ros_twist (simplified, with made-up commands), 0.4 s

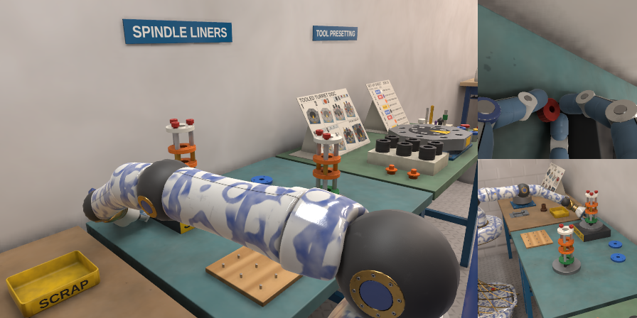R 858 -99 846, 64 -61 -47, -42 -79 45, 15, tips 0 -19 146, 10 5 143, -13 10 146. Base. Camera -66 312 1289, 71 -64 -29, -68 -74 -4

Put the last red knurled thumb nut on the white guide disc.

twist: {linear: {x: -0.017, y: -0.006, z: 0.094}, angular: {x: 0.00, y: 0.00, z: 0.00}}
gripper: {position: 0.000}
thumb: {thumb_x: 0.000, thumb_y: 0.000, thumb_z: 0.000}
index: {index_x: 0.000, index_y: 0.000, index_z: 0.000}
middle: {middle_x: 0.000, middle_y: 0.000, middle_z: 0.000}
cmd_vel: {linear: {x: 0.000, y: 0.000}, angular: {z: 0.000}}
